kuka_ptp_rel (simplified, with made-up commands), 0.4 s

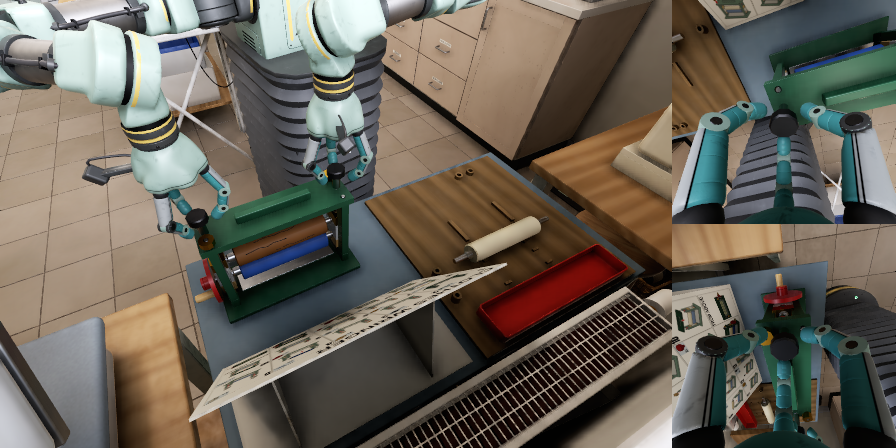R joints 103 76 -98 113 -122 114 44, 399 -420 971, -1 1 -100, -72 70 1, 44, tips 0 -30 146, 26 15 146, -26 15 147. L joints 99 -13 -94 76 -112 104 -27, 429 -171 970, 0 0 -100, 12 -99 0, 45, tips 0 30 147, 26 -15 147, -26 -15 147. Torso joints 344. Base. Camera 835 -428 1369, -56 35 -75, 55 84 -2

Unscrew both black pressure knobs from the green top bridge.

R: PTP_REL {A1 -4.82, A2 0.13, A3 6.20, A4 0.08, A5 -2.00, A6 2.53, A7 47.25}
L: PTP_REL {A1 2.50, A2 -0.57, A3 -2.98, A4 -0.56, A5 4.88, A6 -3.22, A7 -47.92}
L: GRIP(44.9)
SET_torso({t1 -1.7})
